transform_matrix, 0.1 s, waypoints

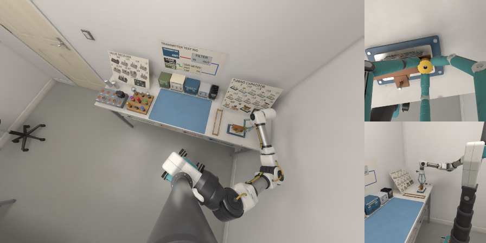R 627 -210 81, 0 0 -100, -33 -94 0, 19, tips 0 -16 199, 14 8 199, -13 8 199. Base. Camera 25 27 1104, 28 22 -93, 61 -79 -1
matrix: 0.944 -0.331 0.003 0.627 -0.331 -0.944 0.001 -0.210 0.002 -0.002 -1.000 0.081; gripper: 0.019; thumb: 0.000 -0.016 0.199; index: 0.014 0.008 0.199; middle: -0.013 0.008 0.199
base: 0.000 0.000 0.000

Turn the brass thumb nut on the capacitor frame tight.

matrix: 0.958 -0.286 0.002 0.627 -0.286 -0.958 0.003 -0.210 0.001 -0.003 -1.000 0.082; gripper: 0.007; index: 0.015 0.008 0.199; middle: -0.014 0.008 0.199
base: 0.000 0.000 0.001
